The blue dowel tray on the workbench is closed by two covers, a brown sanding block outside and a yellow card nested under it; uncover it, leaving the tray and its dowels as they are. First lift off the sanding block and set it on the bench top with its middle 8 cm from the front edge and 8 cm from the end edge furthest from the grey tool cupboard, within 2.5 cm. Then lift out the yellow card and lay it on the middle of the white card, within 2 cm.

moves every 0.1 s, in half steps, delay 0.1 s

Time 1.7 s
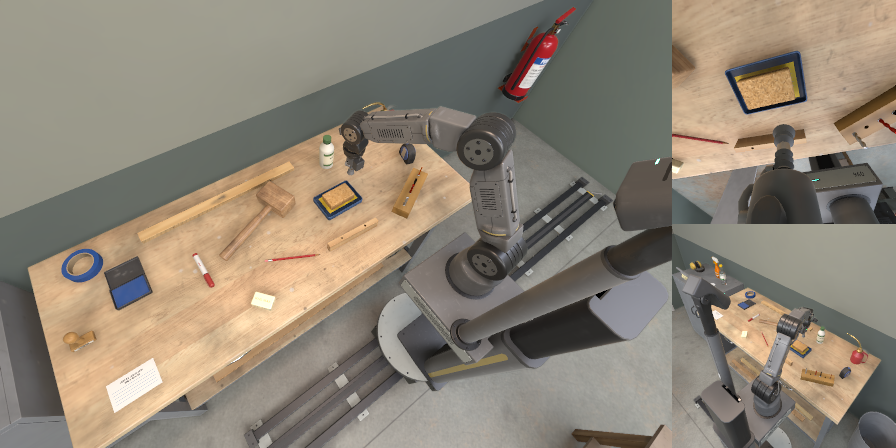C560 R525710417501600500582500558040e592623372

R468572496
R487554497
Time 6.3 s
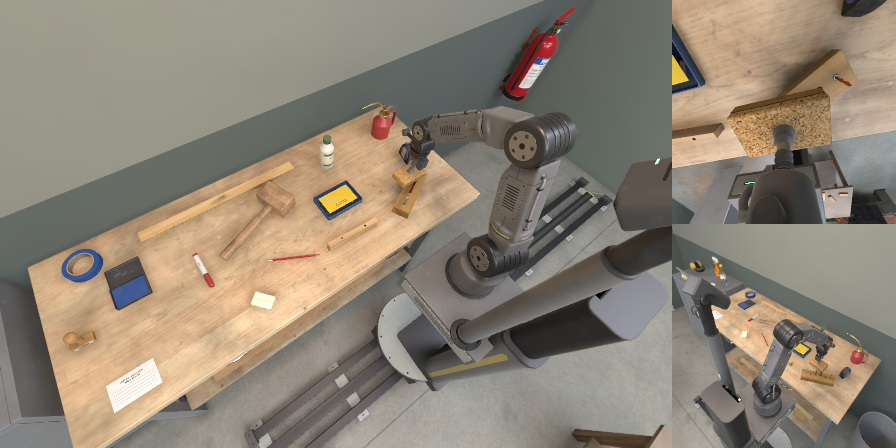C560 R584716427500600500582500558000e614614365

R602500518
R602500518
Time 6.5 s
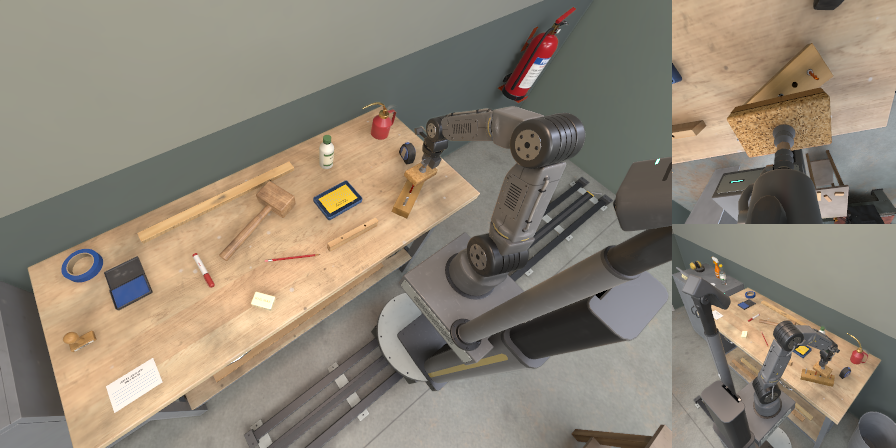C560 R596716430500600500582500558000e617613364

R602500518
R601500519
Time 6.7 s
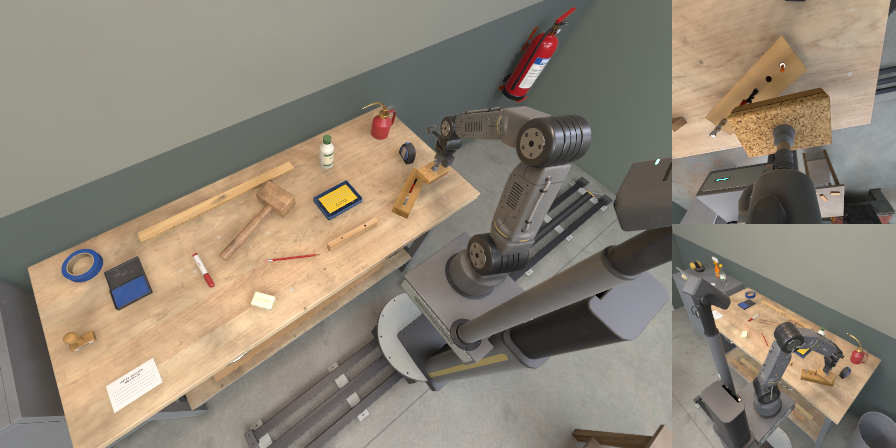C560 R607716432500600500582500558000e620613364

R599504518
R593522516
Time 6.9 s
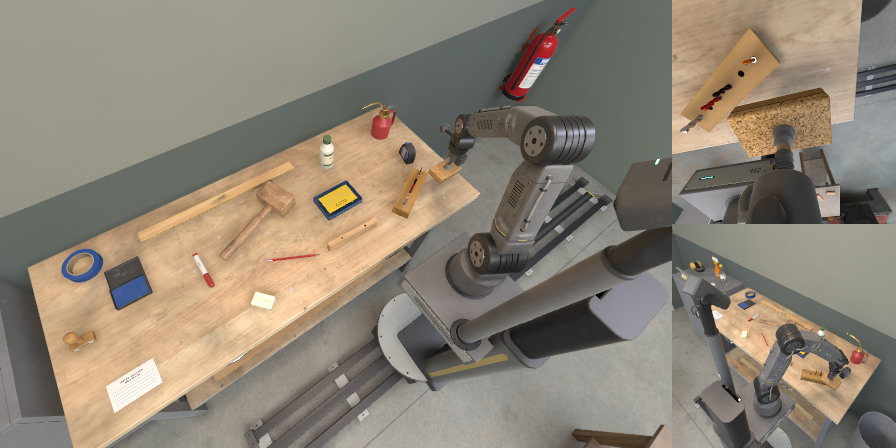C560 R618716434500600500582500558000e622613365

R585544514
R560568511
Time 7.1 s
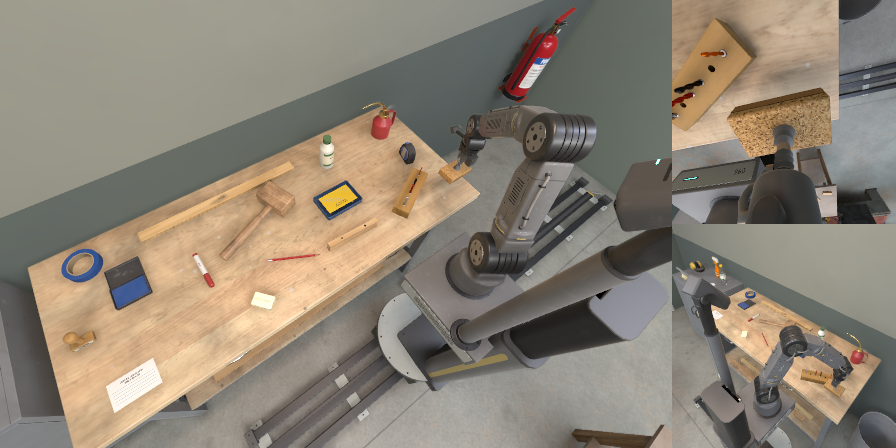C560 R628719435500600500582500558000e625614367

R535584507
R515580504e517530553
